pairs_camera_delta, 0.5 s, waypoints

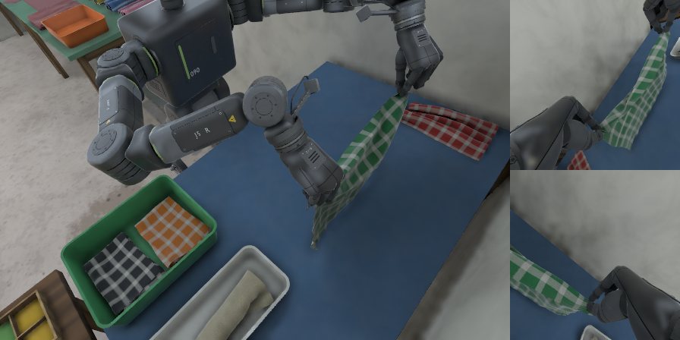R 128 49 555, 12 61 78, 74 47 -48, 0, tips 15 37 125, 17 52 126, 6 44 64, -10 42 57, -22 41 52. L 355 -190 672, 12 61 78, -35 -71 61, 0, tips 16 -40 125, 17 -51 126, 6 -45 64, -10 -42 57, -21 -42 52. Base. Camera 740, -12 -61 -79

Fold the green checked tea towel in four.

R: position x=-16 y=+20 z=+59 rotation rx=+1.5 ry=-1.3 rz=+0.8 thumb thumb_x=+0 thumb_y=+9 thumb_z=-2 index index_x=+1 index_y=-10 index_z=-3 middle middle_x=+0 middle_y=+0 middle_z=+0 ring ring_x=+0 ring_y=+0 ring_z=+0 little little_x=+0 little_y=+0 little_z=+0 | L: position x=-19 y=+21 z=+66 rotation rx=-2.0 ry=+2.0 rz=-0.9 thumb thumb_x=+0 thumb_y=-9 thumb_z=-4 index index_x=+1 index_y=+8 index_z=-3 middle middle_x=+0 middle_y=+0 middle_z=+0 ring ring_x=+0 ring_y=+0 ring_z=+0 little little_x=+0 little_y=+0 little_z=+0 | base forward=+0 left=+0 turn_left=+0.0
